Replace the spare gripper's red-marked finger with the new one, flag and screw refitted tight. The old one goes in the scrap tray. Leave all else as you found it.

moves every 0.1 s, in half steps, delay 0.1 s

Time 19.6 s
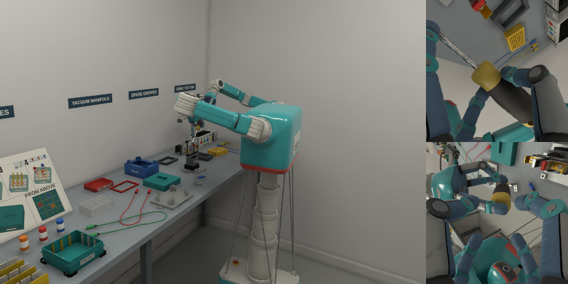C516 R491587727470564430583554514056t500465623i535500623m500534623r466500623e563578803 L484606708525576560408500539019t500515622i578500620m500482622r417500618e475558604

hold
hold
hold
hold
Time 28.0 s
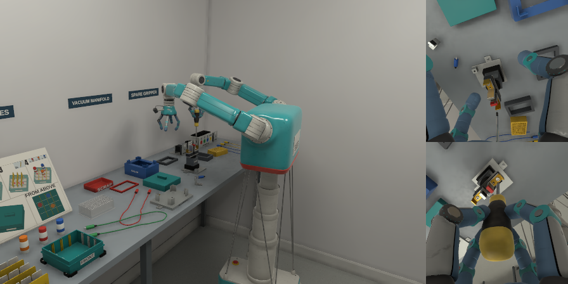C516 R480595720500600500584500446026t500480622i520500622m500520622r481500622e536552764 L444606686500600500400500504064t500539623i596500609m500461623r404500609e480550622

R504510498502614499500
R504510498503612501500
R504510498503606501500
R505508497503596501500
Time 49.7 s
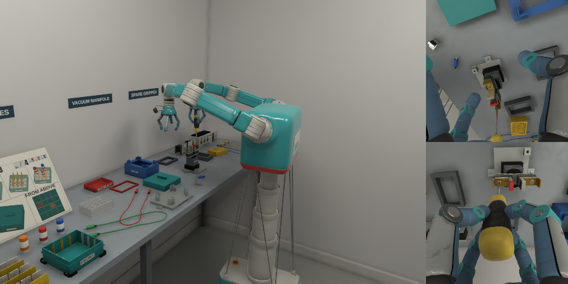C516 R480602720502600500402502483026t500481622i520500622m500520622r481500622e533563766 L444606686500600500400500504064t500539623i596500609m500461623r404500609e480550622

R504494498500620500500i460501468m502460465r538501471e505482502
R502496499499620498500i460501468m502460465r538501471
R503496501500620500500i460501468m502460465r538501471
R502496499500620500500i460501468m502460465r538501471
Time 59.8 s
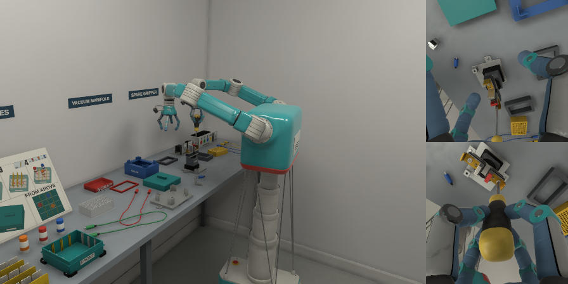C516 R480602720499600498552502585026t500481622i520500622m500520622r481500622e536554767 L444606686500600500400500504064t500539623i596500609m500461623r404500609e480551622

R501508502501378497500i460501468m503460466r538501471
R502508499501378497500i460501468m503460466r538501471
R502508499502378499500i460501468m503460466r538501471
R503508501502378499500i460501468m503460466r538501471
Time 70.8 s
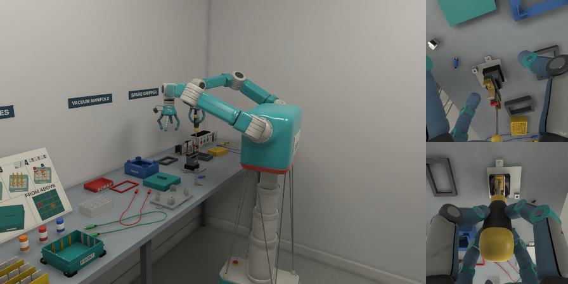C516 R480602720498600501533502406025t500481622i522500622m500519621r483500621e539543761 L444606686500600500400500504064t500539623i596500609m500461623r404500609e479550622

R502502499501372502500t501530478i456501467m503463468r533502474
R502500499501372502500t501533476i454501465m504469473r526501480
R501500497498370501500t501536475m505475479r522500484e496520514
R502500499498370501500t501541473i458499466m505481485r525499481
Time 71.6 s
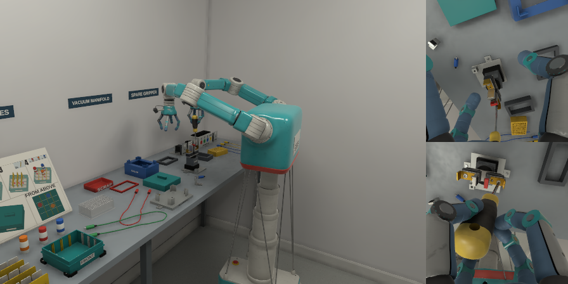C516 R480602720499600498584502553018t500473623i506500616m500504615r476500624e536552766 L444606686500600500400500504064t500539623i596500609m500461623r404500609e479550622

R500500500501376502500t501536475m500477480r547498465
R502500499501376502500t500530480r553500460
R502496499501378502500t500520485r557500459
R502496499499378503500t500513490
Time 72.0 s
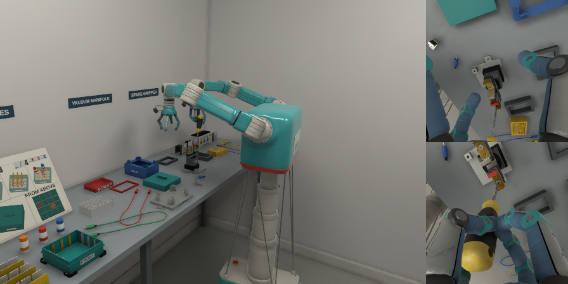C516 R480603720502600498510502599000t500496615i506500615m500505615r462500626e535557767 L444606686500600500400500504064t500539623i596500609m500461623r404500609e479550622

R500496500499376503500
R502500499501374502500m500474478r559500458
R504504500502374499500t500513490i478500481m500466472r558500458
R506506499502374499500m500459467
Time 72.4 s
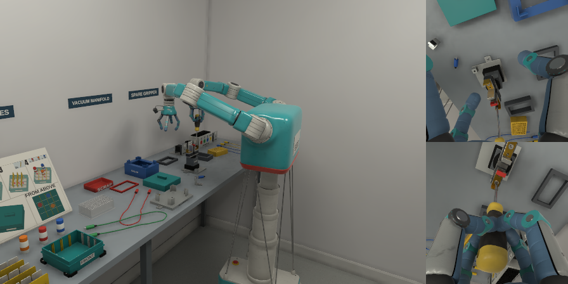C516 R479602720501600499430502571016t500495615i505500615m500524623r470500626e534560766 L444606686500600500400500504064t500539623i596500609m500461623r404500609e479550622

R506506499502374499500m500453464r549500460
R504504498501376497500m500448462r545500462
R502504499501386497500r538500465
R504500500501428497500m500440460r528500473
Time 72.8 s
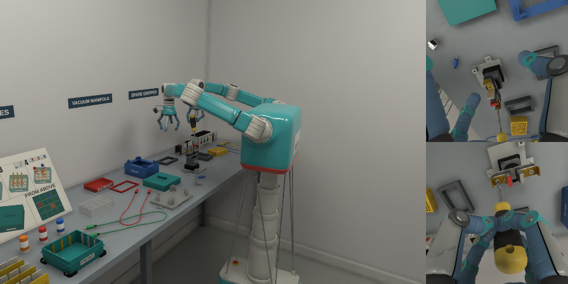C516 R480602720501600501401502489032t500495616i504500615m500540625r494500617e533562766 L444606686500600500400500504064t500539623i596500609m500461623r404500609e479550622

R506500499501472497500t500509493i484500487m500444469r518500484
Rt500503497i491500494m500450478r510500492
Rt500498501i499500499m500459486r502500498
Rt500492504i508500504m500468493r493500503
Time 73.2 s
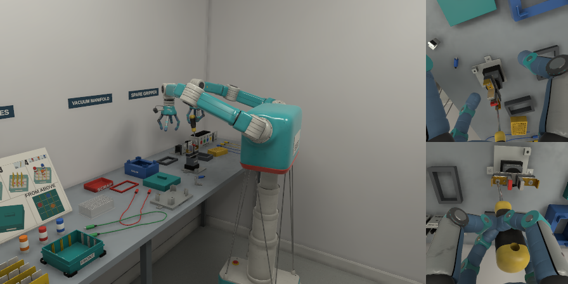C516 R480602720501600501405501468034t500493616i505500616m500540625r495500617e532563766 L444606686500600500400500504064t500539623i596500609m500461623r404500609e479550622

Rt500488505i515500506m500476496r486500505
R504502500i512500505
Rt500504498i495500497m500462488r499500500
Rt500519489i475500483m500446473r514500489
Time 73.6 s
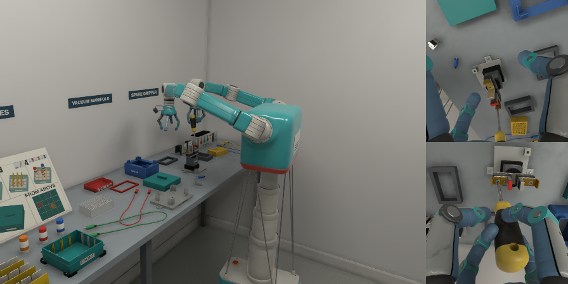C516 R480602720501600501405501468046t500482621i517500621m500541626r493500617e532563766 L444606686500600500400500504064t500539623i596500609m500461623r404500609e479550622

Rt500526481i466500470m500439458r524500478
Rt500518486i476500479r522500479
R504500500t500511492i483500486m500442465r518500484
Rt500505497i489500493m500449475r511500491
Rt500499500i497500498m500457483r503500497
Rt500494503i505500503m500466490r494500502
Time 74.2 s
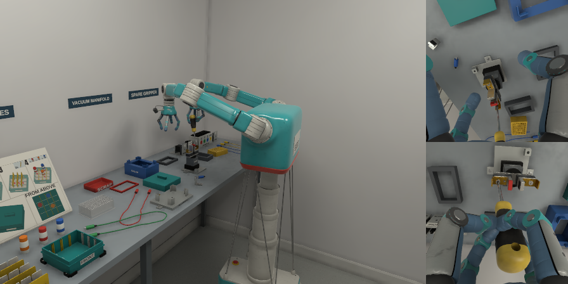C516 R480602720501600501405502468034t500492616i505500615m500540625r495500616e532563766 L444606686500600500400500504064t500539623i596500609m500461623r404500609e479550622

Rt500489505i514500507m500476496r486500506
hold
Rt500503499i497500499m500462488r499500501
Rt500519489i475500483m500446473r515500490
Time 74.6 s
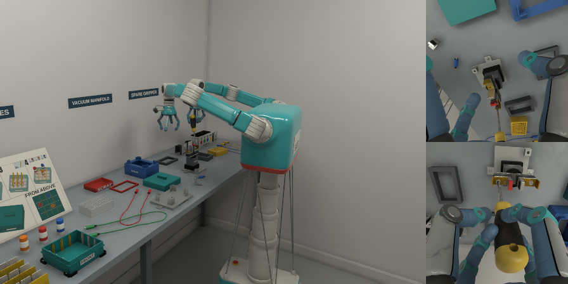C516 R480602720501600501405502468045t500482621i516500621m500541626r493500616e532563766 L444606686500600500400500504064t500539623i596500609m500461623r404500609e479550622

Rt500526481i466500470m500439458r524500478
Rt500518486i476500478m500439458r522500479
Rt500511492i482500485m500442465r518500485
Rt500505496i489500492m500449474r511500491
Rt500499500i497500498m500457483r503500498
Rt500494503i505500503m500466490r494500503
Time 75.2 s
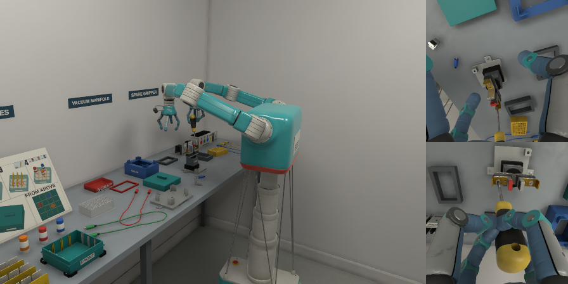C516 R480602720501600501405502468034t500492616i505500615m500540626r495500616e532563766 L444606686500600500400500504064t500539623i596500609m500461623r404500609e479550622

Rt500489505i514500506m500476495r485500506
Ri513500506m500476495r486500506
Rt500503498i497500498m500462487r499500500
Rt500519489i475500483m500447473r515500490
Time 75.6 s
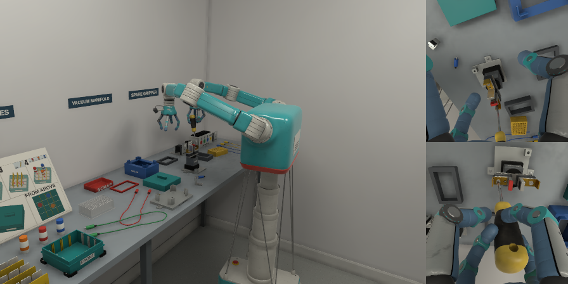C516 R480602720501600501405502468045t500482621i516500621m500540626r493500616e532563766 L444606686500600500400500504064t500539623i596500609m500461623r404500609e479550622

Rt500526481i466500470m500439457r524500478
Rt500518487i476500479m500439458r522500480
Rt500510493i483500487m500444467r516500486
Rt500504497i491500494m500450476r509500493
Rt500498500i498500499m500458484r501500499
Rt500492503i507500504m500468491r493500504
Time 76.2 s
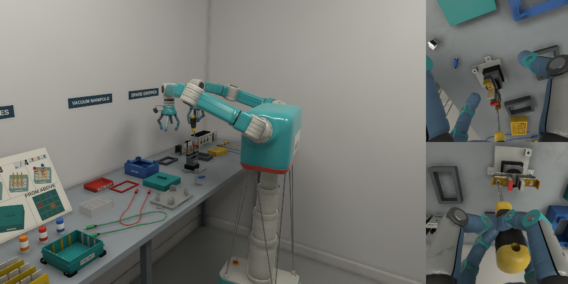C516 R480602720501600501405502468034t500493616i505500615m500540626r495500615e532563766 L444606686500600500400500504064t500539623i596500609m500461623r404500609e479550622

Rt500489505i514500507m500476495r486500507
Rm500476495
Rt500507497i491500495m500457484r504500498
Rt500522486i471500478m500443467r518500486
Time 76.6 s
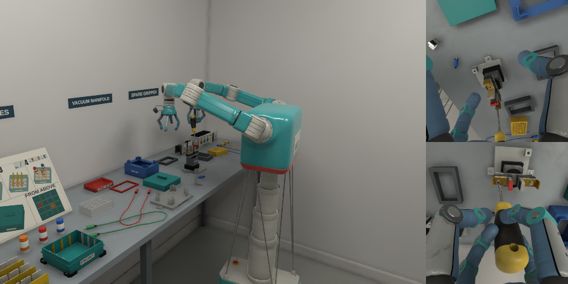C516 R480602720502600501405502468045t500482621i516500621m500541626r493500616e532563766 L444606686500600500400500504064t500539623i596500609m500461623r404500609e479550622

Rt500525482i467500471m500439458r523500479
Rt500516488i478500480r521500480
Rt500509494i484500488m500444468r515500488
Rt500503498i491500494m500451477r508500494
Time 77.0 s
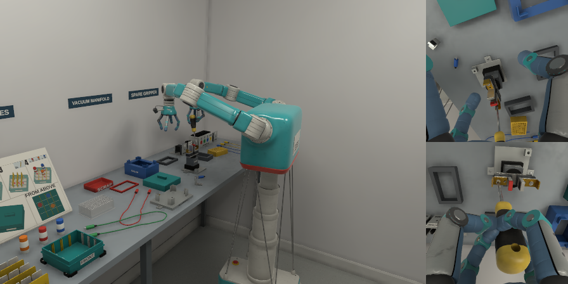C516 R480602720502600501405502468033t500493616i505500615m500540626r495500615e532563766 L444606686500600500400500504064t500539623i596500609m500461623r404500609e479550622

Rt500498501i499500500m500459485r499500500
Rt500492504i508500505m500469492r491500505
Rt500489505i514500506m500476495r485500507
Ri512500505m500476495r486500507
Rt500508495i490500493m500457483r503500498
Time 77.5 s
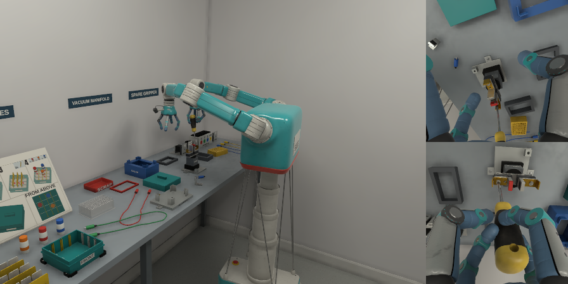C516 R480602720502600501405502468044t500483621i514500620m500540626r493500616e532563766 L444606686500600500400500504064t500539623i596500609m500461623r404500609e479550622

Rt500522485i471500478m500443467r518500486
Rt500525481i467500471m500439457r523500479
Rt500516489i478500482m500439458r521500481
Rt500509495i485500489m500444468r515500488
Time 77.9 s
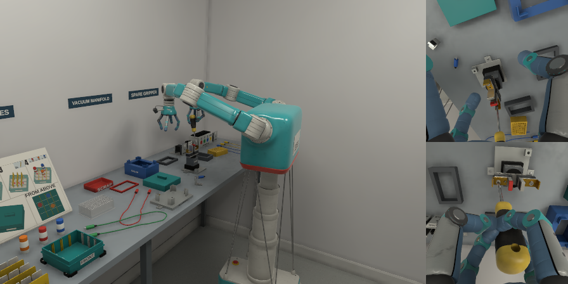C516 R480602720502600501405502468033t500493615i505500615m500540626r495500615e532563766 L444606686500600500400500504064t500539623i596500609m500461623r404500609e479550622

Rt500503498i492500495m500451477r508500494
Rt500497501i500500501m500459485r501500500
Rt500492504i508500505m500469492r491500505
Rt500489505i514500507m500476495r485500507
Rt500494503i509500504m500472493r490500505
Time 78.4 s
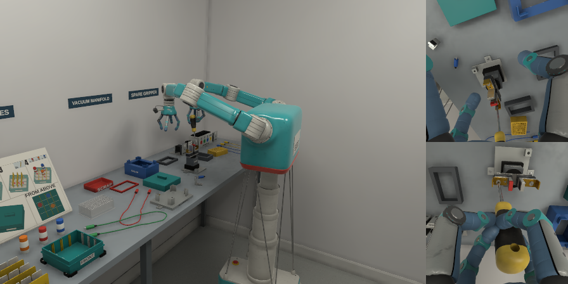C516 R480602720502600501405502468040t500487619i509500618m500540626r494500616e532563766 L444606686500600500400500504064t500539623i596500609m500461623r404500609e479550622

Rt500510494i487500491m500454480r507500496
Rt500524484i469500475m500441463r520500484
Rt500523483i470500473m500439457r522500480
Rt500512491i482500485m500442464r518500485
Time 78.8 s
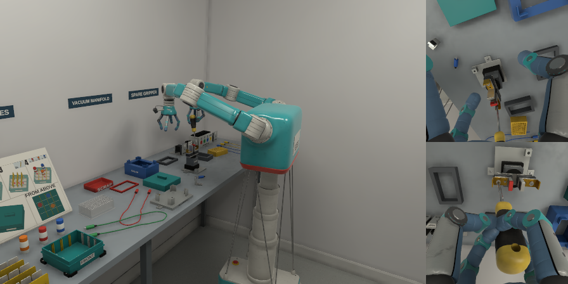C516 R480603720502600501405502468034t500493616i505500615m500540626r495500615e532563766 L444606686500600500400500504064t500539623i596500609m500461623r404500609e479550622

Rt500506496i488500492m500448473r511500492
Rt500499500i496500498m500456482r503500498
Rt500494503i504500503m500465489r495500503
Rt500489505i513500507m500476495r486500507
Ri513500506m500476495r486500507
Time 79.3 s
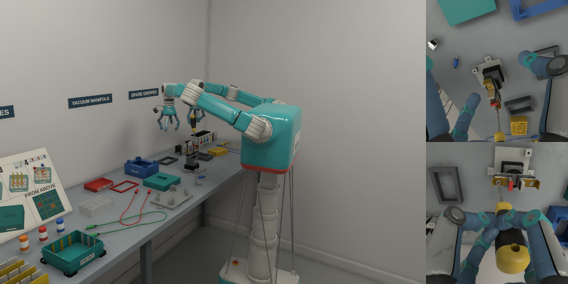C516 R480602720502600501405502468038t500489618i507500617m500540626r495500615e532563766 L444606686500600500400500504064t500539623i596500609m500461623r404500609e479550622

Rt500506497i492500495m500457483r503500498
Rt500521486i472500478m500443467r518500486
Rt500525482i468500471m500439457r523500480
Rt500516488i478500480r521500481
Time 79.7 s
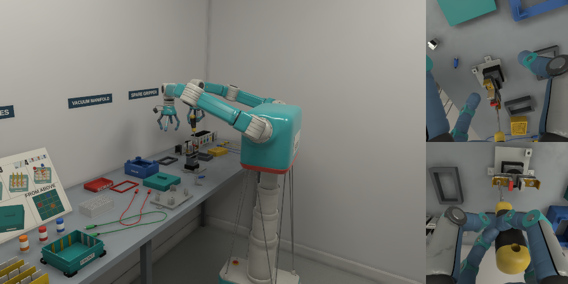C516 R480603720502600501405502468034t500492616i505500615m500540626r495500615e532563766 L444606686500600500400500504064t500539623i596500609m500461623r404500609e479550622

Rt500509494i484500488m500444468r515500489
Rt500503498i491500494m500451477r508500495
Rt500497501i499500500m500459485r500500501
Rt500492504i508500504m500469492r491500505
Rt500489505i514500506m500477495r485500507
Ri512500505m500476495r486500507
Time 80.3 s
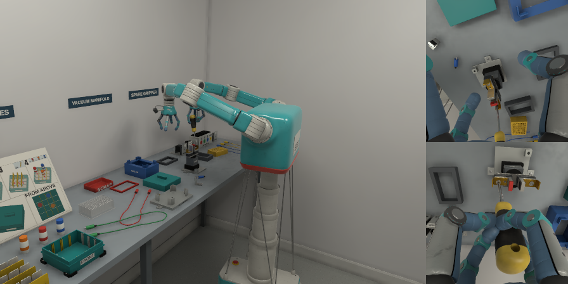C516 R480602720502600501405502468038t500489618i507500617m500540626r495500615e532563766 L444606686500600500400500504064t500539623i596500609m500461623r404500609e479550622

Rt500508496i490500494m500457483r504500498
Rt500523485i471500478m500443466r518500486
Rt500526481i467500471m500439457r523500479
Rt500516488i478500481r521500481
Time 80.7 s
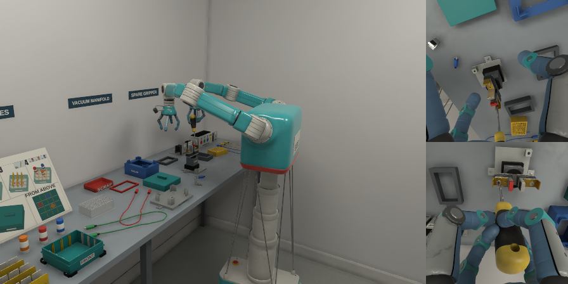C516 R480603720502600501405502468035t500491616i506500615m500540626r495500615e532563766 L444606686500600500400500504064t500539623i596500609m500461623r404500609e479550622

Rt500509494i485500489m500444468r515500489
Rt500503498i492500495m500451477r508500495
Rt500498501i499500500m500459485r500500501
Rt500492504i508500505m500469492r491500505
Rt500489505i514500507m500477495r485500507
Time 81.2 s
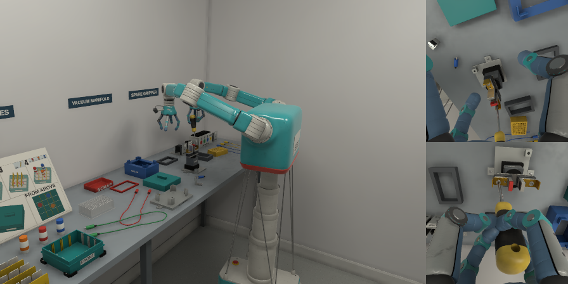C516 R480602720502600501405502468036t500490617i506500616m500540626r495500615e532563766 L444606686500600500400500504064t500539623i596500609m500461623r404500609e479550622

Rm500476495
Rt500508495i490500493m500457483r503500498
Rt500522485i471500477m500443466r518500486
Rt500525482i467500471m500439457r523500480
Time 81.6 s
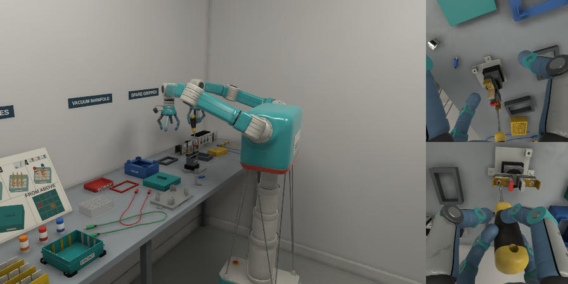C516 R480602720502600502405502468039t500488618i510500617m500540626r494500615e532563766 L444606686500600500400500504064t500539623i596500609m500461623r404500609e479550622

Rt500516488i479500481
Rt500509494i485500489m500444467r515500488
Rt500503498i492500495m500451477r508500495
Rt500497502i500500501m500459485r500500501
Rt500492504i509500505m500469491r491500505
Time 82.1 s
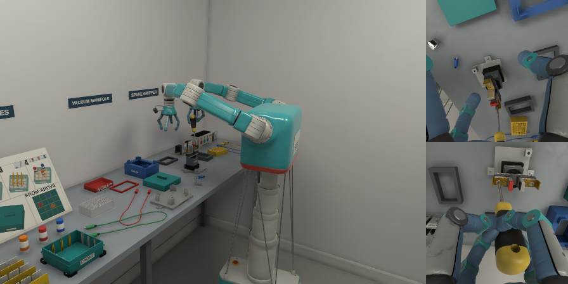C516 R480603720502600501405502468035t500492616i505500615m500540626r495500615e532563766 L444606686500600500400500504064t500539623i596500609m500461623r404500609e479550622

Rt500489505i514500507m500477495r485500507
Rm500476495r486500507
Rt500508496i490500494m500457483r504500498
Rt500523485i471500477m500443466r518500486
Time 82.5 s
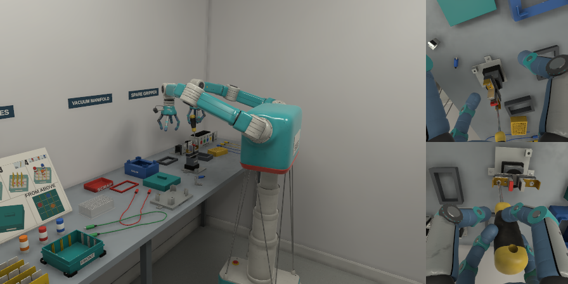C516 R480602720502600501405502468045t500482621i517500621m500540626r493500616e532563766 L444606686500600500400500504064t500539623i596500609m500461623r404500609e479550622

Rt500525482i467500471m500439457r523500480
Rt500516488i478500481
Rt500509493i485500488m500444467r515500488
Rt500503498i492500495m500451477r508500495
Rt500498501i500500501m500459485r500500501
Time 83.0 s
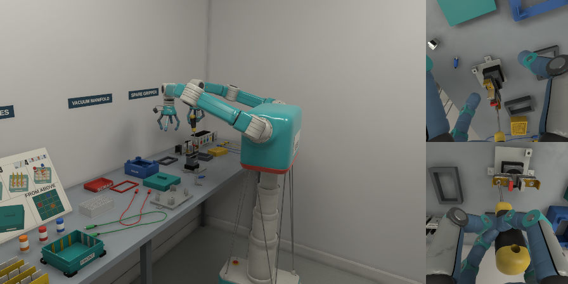C516 R480603720502600501405502468034t500493616i505500615m500540626r495500615e532563766 L444606686500600500400500504064t500539623i596500609m500461623r404500609e479550622

Rt500492504i509500505m500469491r491500505
Rt500489505i514500507m500477495r485500507
Rt500492503i510500504m500474493r488500506
Rt500509495i488500492m500455481r505500497
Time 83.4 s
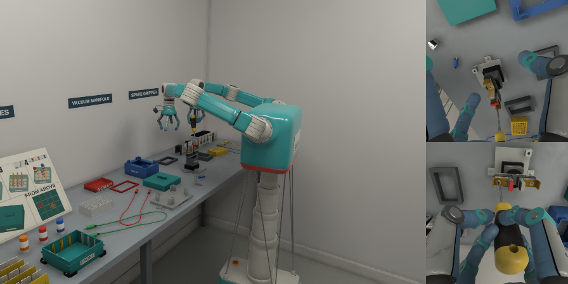C516 R480602720502600501405502468044t500483621i514500620m500540626r493500616e532563766 L444606686500600500400500504064t500539623i596500609m500461623r404500609e479550622

Rt500523484i470500476m500442464r519500485
Rt500524482i469500473m500439457r523500480
Rt500514490i480500484m500440461r519500484
Rt500507495i487500491m500446470r513500490
Rt500502499i494500497m500453479r506500497
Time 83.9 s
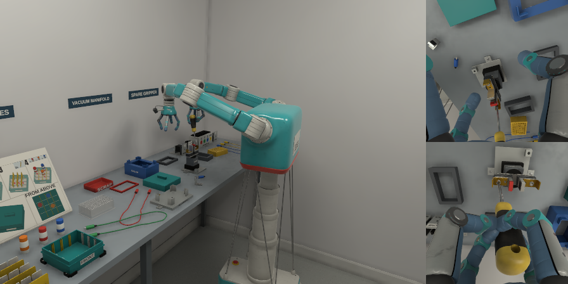C516 R480603720502600502405502468033t500493615i505500615m500540626r495500615e532563766 L444606686500600500400500504064t500539623i596500609m500461623r404500609e479550622

Rt500496502i502500502m500462487r497500502
Rt500490505i511500506m500472493r489500506
Rt500489505i514500507m500476495r486500507
Rt500496502i506500503m500470492r492500505
Rt500513493i484500489m500452478r508500495
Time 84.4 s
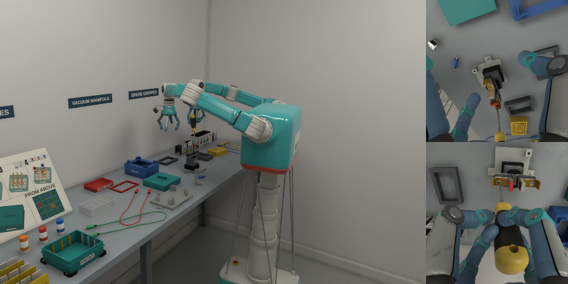C516 R480602720502600501405502468043t500484620i513500620m500540626r493500616e532563766 L444606686500600500400500504064t500539623i596500609m500461623r404500609e479550622

Rt500525483i468500473m500440461r521500483
Rt500523483i471500474m500439457r522500480
Rt500514490i480500484m500440461r519500484
Rt500507495i487500491m500446470r513500491
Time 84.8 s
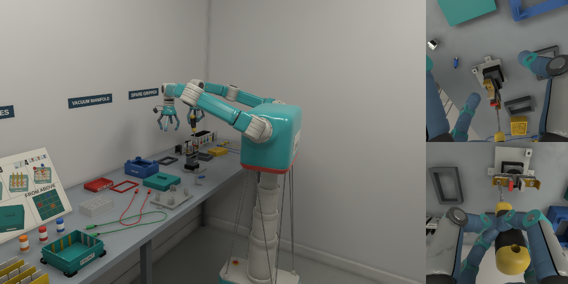C516 R480603720502600502405502468033t500493616i505500615m500540626r495500615e532563766 L444606686500600500400500504064t500539623i596500609m500461623r404500609e479550622

Rt500502499i494500497m500453479r506500497
Rt500496502i502500502m500462487r497500502
Rt500490504i511500506m500472493r489500506
Rt500489504i514500506m500476495r485500507
Rt500496502i506500503m500470492r492500505
Rt500513493i484500489m500452478r508500495
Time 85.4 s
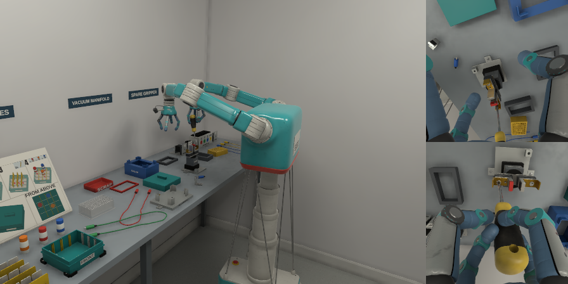C516 R480602720502600501405502468043t500484620i513500620m500540627r493500616e532563766 L444606686500600500400500504064t500539623i596500609m500461623r404500609e479550622

Rt500525483i468500473m500440461r521500482
Rt500523484i471500474m500439457r522500480
Rt500514490i480500484m500440460r519500484
Rt500507495i487500491m500446470r513500491
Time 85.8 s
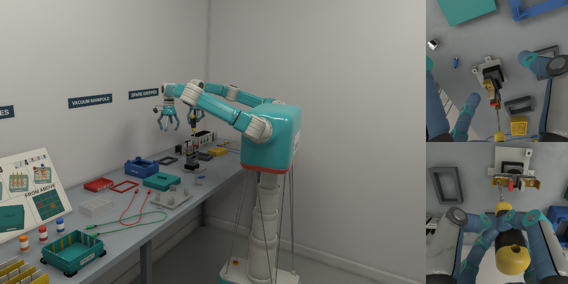C516 R480603720502600502405502468033t500493616i505500615m500540626r495500615e532563766 L444606686500600500400500504064t500539623i596500609m500461623r404500609e479550622

Rt500502499i494500497m500453479r506500497
Rt500496502i502500502m500462487r497500502
Rt500490504i511500506m500472493r489500506
Rt500489504i514500506m500476494r486500507
Rt500498501i504500501m500468490r494500503
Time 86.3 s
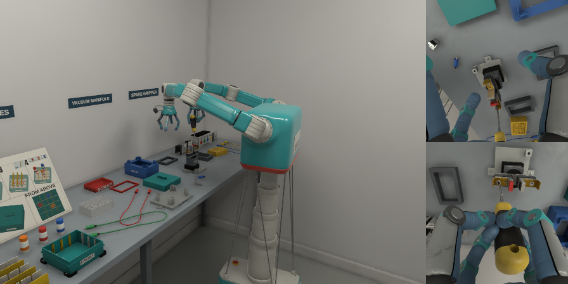C516 R480602720502600501405502468041t500486619i511500619m500540627r494500616e532563766 L444606686500600500400500504064t500539623i596500609m500461623r404500609e479550622

Rt500514492i482500488m500451476r510500494
Rt500525482i467500472m500439459r522500481
Rt500521485i472500476m500439457r522500481
Rt500512492i482500486m500442463r518500486
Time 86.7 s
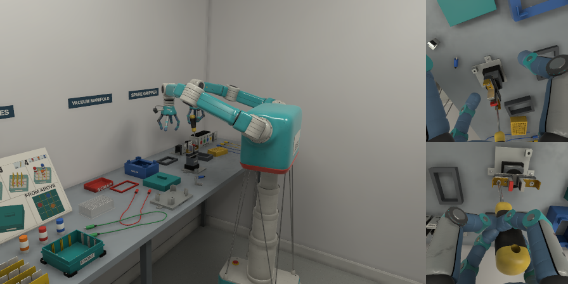C516 R480603720502600502405502468033t500493615i505500615m500540626r495500614e532563766 L444606686500600500400500504064t500539623i596500609m500461623r404500609e479550622

Rt500506497i489500493m500448473r511500493
Rt500500499i496500498m500456481r503500498
Rt500494503i505500503m500465489r495500503
Rt500489505i514500507m500476494r486500507
Rr486500507
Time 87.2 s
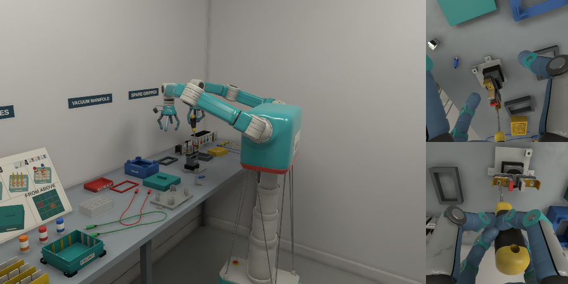C516 R480603720502600501405502468038t500489618i507500617m500540626r494500615e532563766 L444606686500600500400500504064t500539623i596500609m500461623r404500609e479550622

Rt500504498i495500497m500460485r500500501
Rt500519488i474500481m500445470r515500489
Rt500525481i467500470m500439457r523500480
Rt500517487i477500480m500439457r521500481
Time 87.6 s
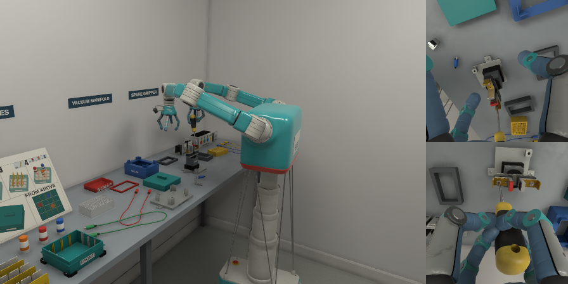C516 R480603720502600502405503468034t500492616i505500615m500540626r495500615e532563765 L444606686500600500400500504064t500539623i596500609m500461623r404500609e479550622

Rt500510493i483500487m500443465r516500487
Rt500504497i490500494m500449475r509500494
Rt500499501i498500499m500458483r502500500
Rt500493503i507500504m500467490r493500504
Rt500489505i514500507m500477495r485500507
Rr486500507
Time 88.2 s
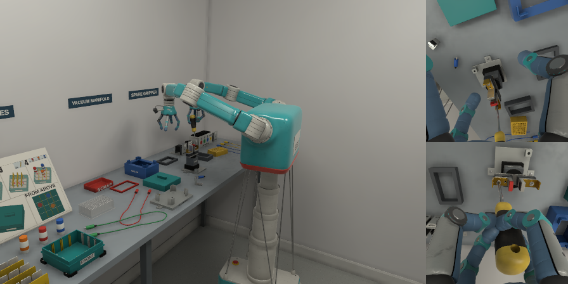C516 R480603720502600501405502468037t500490618i507500616m500540626r495500615e532563766 L444606686500600500400500504064t500539623i596500609m500461623r404500609e479550622

Rt500505497i494500496m500460485r501500500
Rt500520488i474500481m500445470r516500489
Rt500526481i467500470m500439456r524500479
Rt500517488i477500480m500439457r521500481
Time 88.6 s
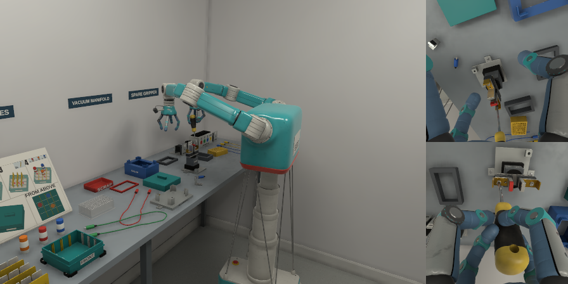C516 R480603720502600502405503468036t500491616i506500615m500540626r495500615e532563765 L444606686500600500400500504064t500539623i596500609m500461623r404500609e479550622

Rt500510493i483500487m500443465r516500487
Rt500504497i490500494m500449475r509500494
Rt500499500i498500499m500458483r502500499
Rt500493503i507500504m500467490r493500504
Rt500489505i514500507m500477495r486500507
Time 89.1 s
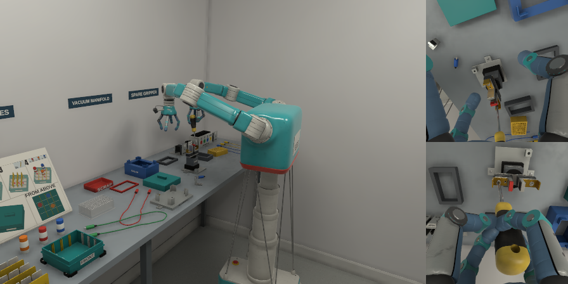C516 R480603720502600501405502468036t500491617i506500615m500540626r495500615e532563766 L444606686500600500400500504064t500539623i596500609m500461623r404500609e479550622

hold
Rt500505498i494500496m500460485r501500500
Rt500520488i474500481m500445470r516500489
Rt500526481i467500470m500439456r523500479
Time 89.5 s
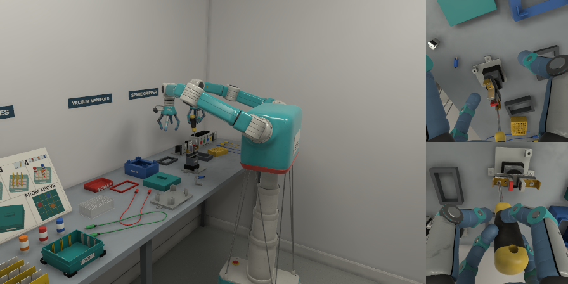C516 R480603720502600502405503468040t500487619i511500618m500540627r494500615e532563766 L444606686500600500400500504064t500539623i596500609m500461623r404500609e479550622

Rt500517487i477500480m500439457r521500481
Rt500510492i483500487m500443465r516500487
Rt500504497i491500494m500449474r509500494
Rt500499501i499500500m500458483r502500500
Rt500493503i507500504m500467490r493500504
Rt500489505i515500507m500477494r485500507
